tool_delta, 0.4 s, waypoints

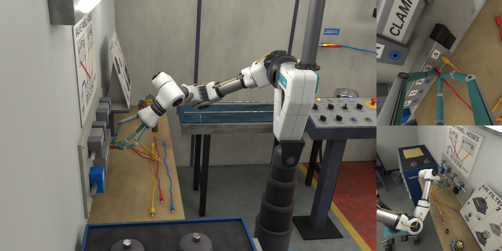R -249 658 1245, -71 70 -11, 69 72 10, 10, tips 0 -18 200, 5 6 197, -7 6 196. Base. Camera 1656, 2 41 91, 100 -4 0

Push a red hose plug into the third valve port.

R503485513501500500505t500500500i484491492m517490493
